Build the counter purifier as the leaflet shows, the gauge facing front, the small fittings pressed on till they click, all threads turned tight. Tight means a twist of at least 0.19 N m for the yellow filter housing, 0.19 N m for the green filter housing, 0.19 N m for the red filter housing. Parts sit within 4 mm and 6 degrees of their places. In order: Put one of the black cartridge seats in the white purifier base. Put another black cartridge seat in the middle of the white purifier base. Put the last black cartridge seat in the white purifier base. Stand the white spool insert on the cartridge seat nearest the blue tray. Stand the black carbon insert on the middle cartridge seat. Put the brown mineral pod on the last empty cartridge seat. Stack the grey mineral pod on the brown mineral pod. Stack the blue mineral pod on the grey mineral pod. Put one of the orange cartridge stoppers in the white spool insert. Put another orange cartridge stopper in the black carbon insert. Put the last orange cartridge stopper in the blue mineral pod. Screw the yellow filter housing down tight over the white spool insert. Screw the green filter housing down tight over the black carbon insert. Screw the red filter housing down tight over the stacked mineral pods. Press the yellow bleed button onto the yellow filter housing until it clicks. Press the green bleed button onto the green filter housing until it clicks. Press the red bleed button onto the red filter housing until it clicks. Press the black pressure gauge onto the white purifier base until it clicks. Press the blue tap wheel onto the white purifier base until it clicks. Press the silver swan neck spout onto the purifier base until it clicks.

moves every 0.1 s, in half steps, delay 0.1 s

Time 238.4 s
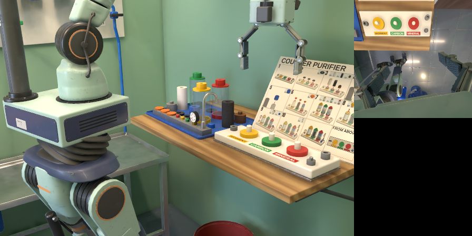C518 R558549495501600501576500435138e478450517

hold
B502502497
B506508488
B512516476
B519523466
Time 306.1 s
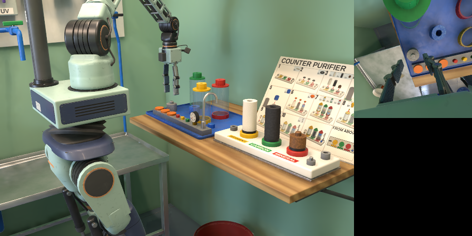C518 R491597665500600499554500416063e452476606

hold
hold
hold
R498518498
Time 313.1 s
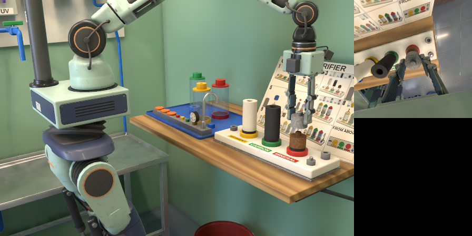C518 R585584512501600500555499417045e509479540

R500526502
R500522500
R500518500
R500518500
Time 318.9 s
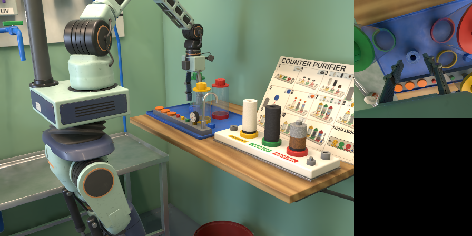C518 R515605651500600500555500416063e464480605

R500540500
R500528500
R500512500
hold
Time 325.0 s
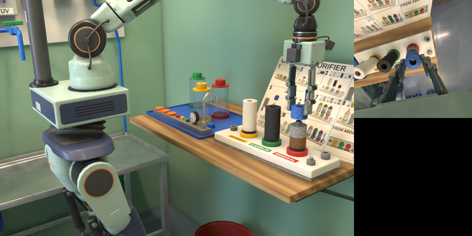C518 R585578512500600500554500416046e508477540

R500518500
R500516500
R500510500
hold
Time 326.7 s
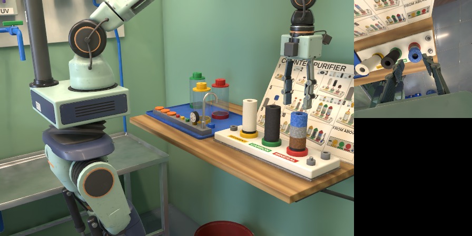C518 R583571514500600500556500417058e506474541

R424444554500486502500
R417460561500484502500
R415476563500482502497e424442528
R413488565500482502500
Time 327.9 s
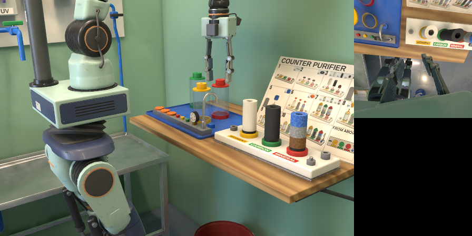C518 R530562556501600500582499443055e459442548

R426522582500482502500
R432524582500484502500
R435526586502484502500
R441528585502484502500
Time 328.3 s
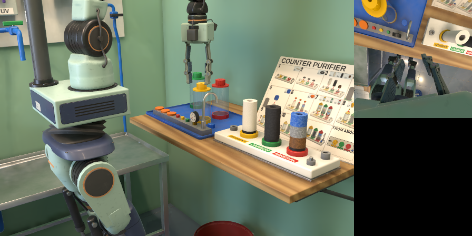C518 R514567573500600499589500455055e452440549

R445530587502482500500
R447534591500482500500
R451536594500482502500
R457538594502484502500e507520560
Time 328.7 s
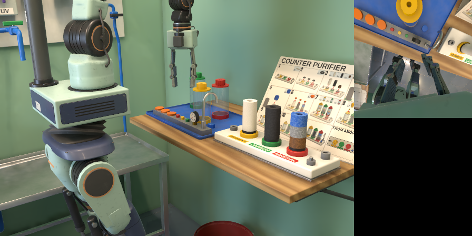C518 R502574593500600499594499467055e452442555

R463542593502484500500
R467544595502484500500
R474548596502484500500
R479552590502484500500
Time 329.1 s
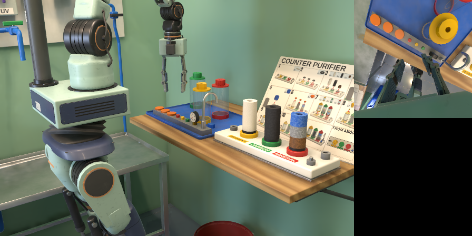C518 R494583613500600499598500478055e454447570

R483560586502486500500
R488564577502488500500
R493560557502490500500
R498546530
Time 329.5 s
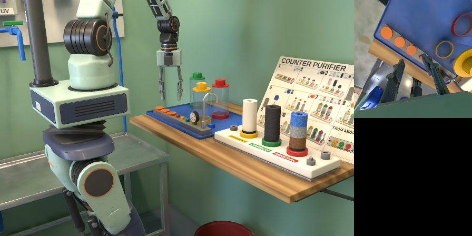C518 R490596631500600499599500488055e457457585

R501530510
R502512502
hold
hold
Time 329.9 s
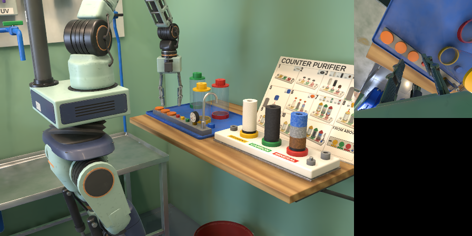C518 R490602633500600499599500490055e459462591

R500500500
R500502500
R500510500
R500522498
R502532498
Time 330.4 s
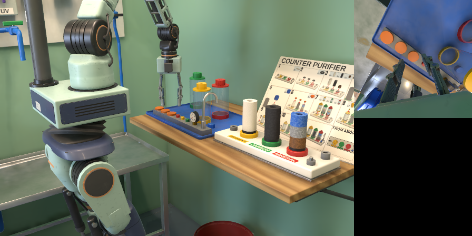C518 R490602633500600500599500490055e460462591

R502536498
R500530500
R498522500
hold
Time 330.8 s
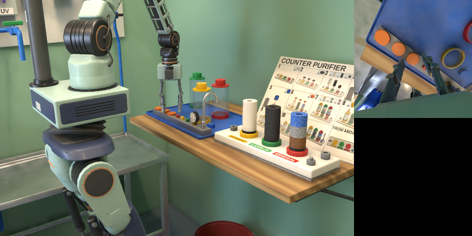C518 R491609633500600500599500490055e462466594

R500502500
hold
R500500500500500500460
R500500500500500500460
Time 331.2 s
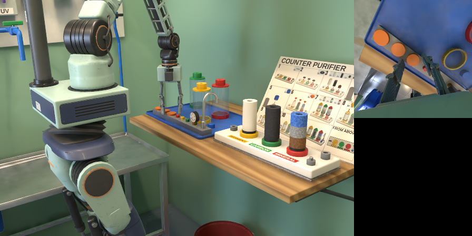C518 R490611633500600500599500490055e462467595

R500500500500500500460
R500500500500500500460
R500500500500500500490
R500500500500500500490
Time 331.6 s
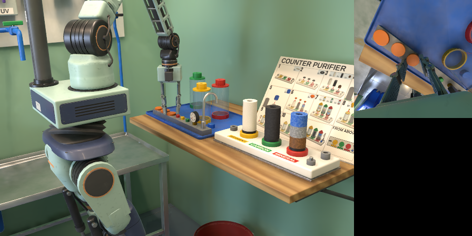C518 R490611633500600500599500490038e463467595

R500500500500500500490
hold
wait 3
R500486502
R500468500
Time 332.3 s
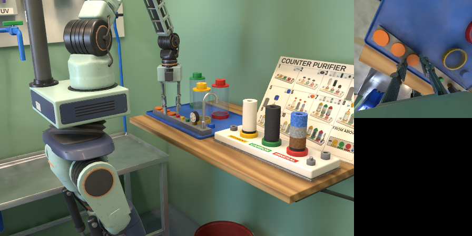C518 R490610633500600500599500490038e462467595

R502448496
R503432490
R508418475
R515410459
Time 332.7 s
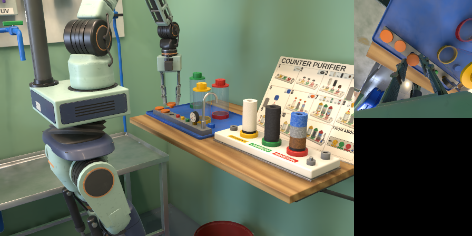C518 R491598631500600500599500490038e460461589

R521412442e478448430
R526420430e480454427
R532432423e486462429
R537440417e489468433
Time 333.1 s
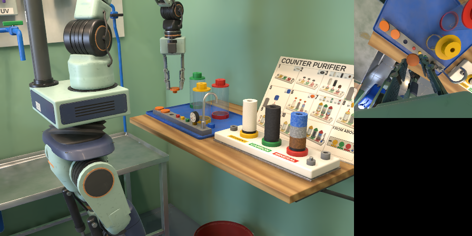C518 R496580618500600501599500490038e455449573

R543450414
R547456412
R553462411498500502500
R559466413
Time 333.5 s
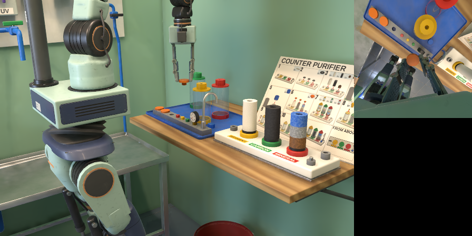C518 R505569599500600500599500490038e453443559

R565472414
R570478416
R574484422
R576488424
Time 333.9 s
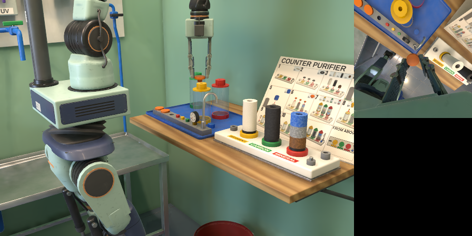C518 R520563581499600500599501490038e455442552

R580494427
R585498431
R589504435
R588512441
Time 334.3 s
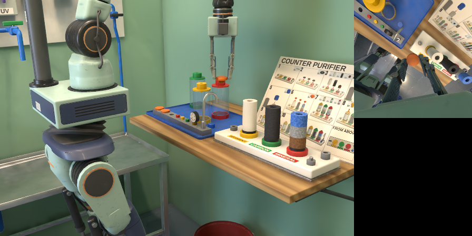C518 R538562565499600500599501490038e464445552

R586522447500500498500e567534511
R577532456
R554536470
R527532486
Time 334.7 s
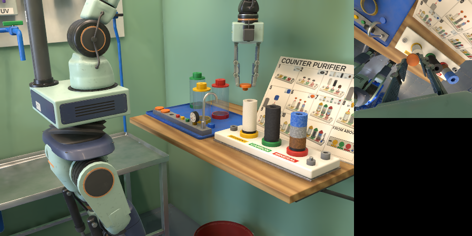C518 R555567555499600500599501490038e479452553

R508518497
hold
hold
hold
R498512500
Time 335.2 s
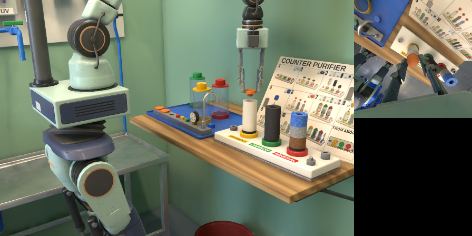C518 R557570553500600500599500490038e483455553

R498524500
R500528500
R500526500
R500524500
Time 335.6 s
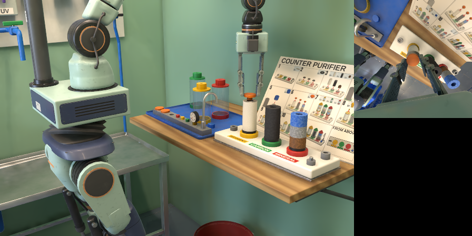C518 R557574554500600500599500490038e485456554

R498526500
R498530500
R498530500
R498528500
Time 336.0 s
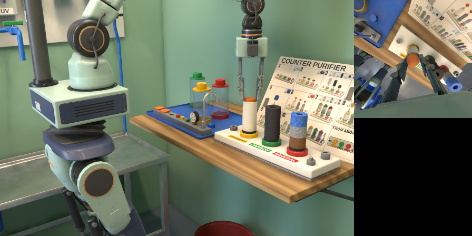C518 R557577554500600500599500490038e486457554

hold
R500516500
R498504500
R498500500
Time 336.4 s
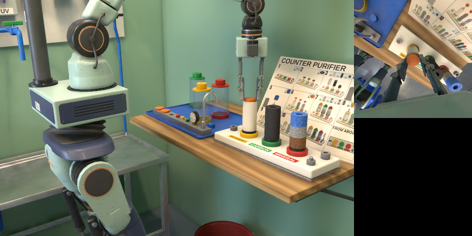C518 R557577554500600500599500490038e486457554

hold
hold
hold
R500500500500500500513
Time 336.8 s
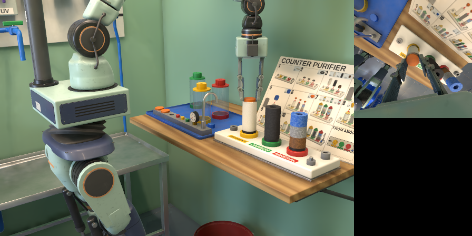C518 R557577554500600500599500490038e486457554

hold
hold
hold
R500492500
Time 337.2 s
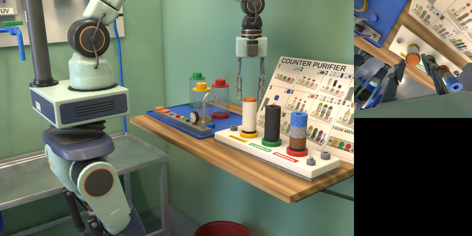C518 R557577553500600500599500490051e486457554

R500478502
R493458511
R478440526
R461438543
